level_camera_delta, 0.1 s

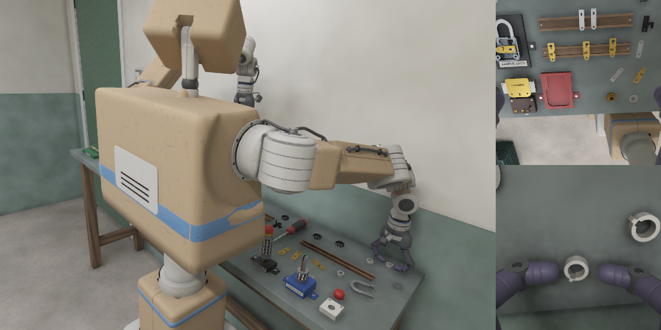R 490 570 795, 5 100 4, -60 0 80, 30, tips 0 -24 130, 0 23 130. L -4 242 1102, 0 100 0, 71 0 -70, 126, tips 0 75 146, 0 -74 147. Base. Camera 569, 2 32 95, 100 -7 0

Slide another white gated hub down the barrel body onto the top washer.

R500501499500500500493t500505500i500495500 L500500500500500500500
